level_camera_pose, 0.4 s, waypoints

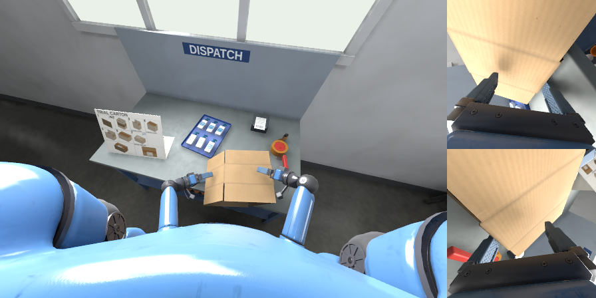R 228 734 320, -49 69 53, -80 -59 4, 94. L -99 843 335, 78 45 43, -51 86 2, 93. Base. Camera 901, 0 84 54, 100 0 0
R557684330451569553420441504094 L475711334578545543449586502093 B500500500

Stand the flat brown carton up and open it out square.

R547678330438546564443418503094 L472709333581514558483598500094 B500499499
